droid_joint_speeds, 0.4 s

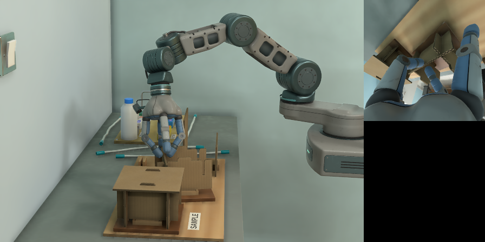R joints 25 -51 48 66 -40 58 -132, 588 271 126, -12 32 -94, -97 -24 4, 10, tips 0 -14 157, 114 0 147, 0 15 157, -107 0 150. Torso joints 586. Base. Camera 333 1872 651, 12 -96 -26, -99 -13 1

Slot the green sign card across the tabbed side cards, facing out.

[0.24, -0.35, -0.47, 0.22, 0.23, 0.42, 0.07, 0.92, 0.000, -0.004, 0.002, 0.016, 0.000, -0.014, 0.000, 0.002, 0.003, -0.022, 0.000, -0.018, 0.000, 0.000, 0.000, 0.000]
